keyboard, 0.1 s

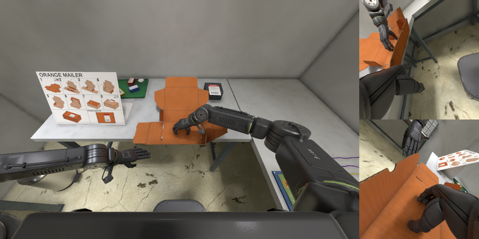R 17 585 363, 0 100 1, -100 0 9, 49, tips 12 11 104, 17 71 105, 3 75 105, -10 76 102, -23 77 91. L -224 590 185, -13 99 -9, -81 -15 -56, 64, tips 18 -48 98, 22 -121 81, 4 -129 86, -15 -121 82, -33 -103 72. Base. Head 0 52. Camera 1450, 0 78 62, 100 0 0

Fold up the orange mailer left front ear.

R> z9 L> r4 w12 e1 x1
